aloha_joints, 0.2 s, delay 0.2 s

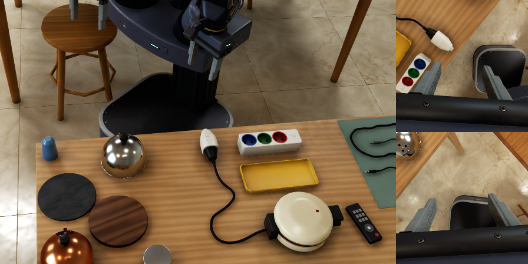R joints -36 33 9 80 -23 70 40, 457 64 263, 19 12 -97, 17 -98 -9, 79. L joints 17 0 0 96 -17 75 -20, 373 388 254, 8 -3 -100, -9 -100 2, 63. Torso joints 429. Camera 1236 963 1161, -56 -36 -74, -63 77 10
[0.299, -0.008, -0.003, 1.677, -0.292, 1.305, -0.350, 0.57, -0.620, 0.577, 0.159, 1.393, -0.407, 1.217, 0.704, 0.72, 0.429]

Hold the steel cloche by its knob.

[0.289, 0.100, 0.008, 1.651, -0.241, 1.146, -0.423, 0.42, -0.628, 0.618, 0.139, 1.641, -0.563, 0.698, 0.716, 0.26, 0.429]
